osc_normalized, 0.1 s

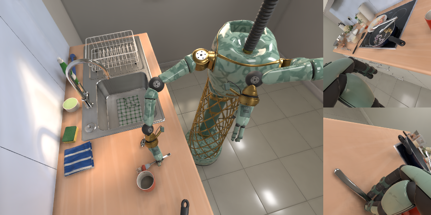R 466 -317 914, 9 -4 -100, 80 60 5, 5, tips 13 28 105, 19 45 106, 3 46 105. L 351 -20 1183, 0 0 -100, -100 0 0, 81, tips 13 10 103, 18 -89 104, 3 -89 105. Camera 691 -212 1771, -54 -16 -83, -22 98 -4

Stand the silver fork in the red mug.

[-0.014, 0.089, 0.000, 0.000, 0.000, -0.031, 1.00, 0.000, 0.000, 0.000, 0.000, 0.000, 0.000, 0.000, 0.000, 0.000, 0.000, 0.000, 0.000, 0.000, 0.000, 0.000, -1.00, 0.000, 0.000, 0.000, 0.000, 0.000, 0.000, 0.000, 0.000, 0.000]
